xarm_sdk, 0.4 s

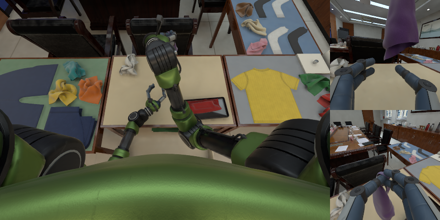R 578 -16 1233, 82 -41 -41, -41 -91 8, 0, tips 0 -5 145, 12 5 147, -12 1 146. L 515 45 918, 97 -24 10, -24 -97 0, 44, tips 0 31 145, 12 -30 147, -12 -30 147. Base. Head 0 69. Camera 89 1 1638, 36 0 -93, 0 -100 0
right.set_servo_cartesian([578.3, -16.0, 1233.3, 168.7, -65.4, -14.1])
right.set_gripper_position(0)
right.move_thumb(0.0, -4.5, 145.5)
right.move_index(11.5, 5.5, 147.2)
right.move_middle(-11.5, 1.3, 146.1)
left.set_servo_cartesian([514.9, 45.0, 917.9, -1.3, -84.4, 167.5])
left.set_gripper_position(297)
left.move_thumb(0.0, 31.2, 145.5)
left.move_index(11.5, -30.1, 146.8)
left.move_middle(-11.5, -30.0, 146.6)
base.move(0.0, 0.0, 0.0)
head.move(0.0, 68.7)

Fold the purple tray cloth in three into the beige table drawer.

right.set_servo_cartesian([571.5, -12.1, 1233.6, 168.6, -65.4, -28.8])
right.move_thumb(0.0, 8.6, 138.9)
right.move_index(11.5, -6.5, 141.7)
right.move_middle(-11.5, -6.9, 142.1)
left.set_servo_cartesian([520.1, 40.7, 920.9, -0.8, -84.1, 170.0])
left.set_gripper_position(295)
left.move_thumb(0.0, 31.0, 145.5)
left.move_index(11.5, -30.3, 146.7)
left.move_middle(-11.5, -30.3, 146.5)
